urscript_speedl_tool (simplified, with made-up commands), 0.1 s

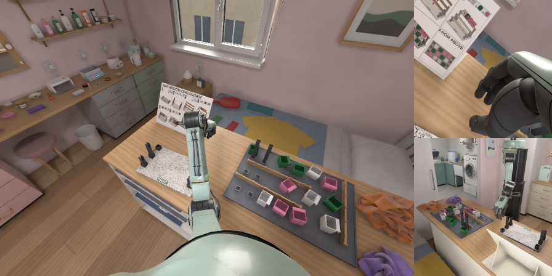R -14 642 599, 0 100 0, 45 0 90, 30, tips 19 31 149, 31 81 150, 8 81 150, -13 48 80. Base. Camera 844, 0 73 68, 100 0 0

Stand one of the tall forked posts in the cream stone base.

speedl(in_tool([-0.215, 0.097, -0.019, 0.00, 0.00, 0.00]), a=5)
rq_move(188)
set_thumb([0.000, 0.000, 0.000])
set_index([0.000, 0.000, 0.000])
set_middle([0.000, 0.000, 0.000])
set_ring([0.000, 0.000, 0.000])
set_base([0.000, 0.000, 0.00])
